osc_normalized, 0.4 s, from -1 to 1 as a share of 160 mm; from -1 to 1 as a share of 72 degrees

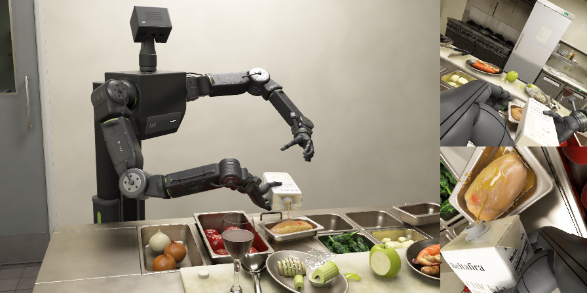R 595 1 112, 45 89 3, -2 5 -100, 55, tips 14 6 105, 18 74 105, 3 73 106, -11 74 102, -23 66 92. L 556 204 209, -24 -90 -37, -97 26 0, 81, tips 12 11 103, 17 -89 104, 3 -90 105, -11 -90 102, -24 -88 86. Camera 1177 -1268 572, -52 82 -22, 84 54 2

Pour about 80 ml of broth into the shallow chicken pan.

[0.000, 0.000, 0.000, 0.000, 0.000, 0.000, 0.04, 0.013, 0.149, -0.050, -0.001, -0.083, -0.012, 0.006, -0.034, -0.011, 0.001, -0.014, 0.000, 0.000, -0.013, 0.000, 0.000, 0.000, 0.000, 0.000, 0.000, 0.000, -1.00, 0.000, 0.000, 0.000, 0.000, 0.000, 0.000, 0.000, 0.000, 0.000, 0.000, 0.000, 0.000, 0.000, 0.000, 0.000]
